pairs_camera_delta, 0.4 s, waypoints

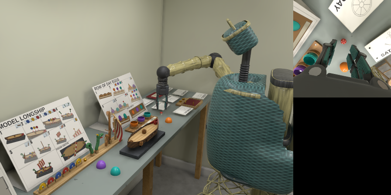R 101 56 1930, -3 95 33, 100 2 1, 42. Base. Camera 756, 2 -94 -33

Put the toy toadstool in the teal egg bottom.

position x=+0 y=+9 z=+4 | base forward=+0 left=+0 turn_left=+0.0
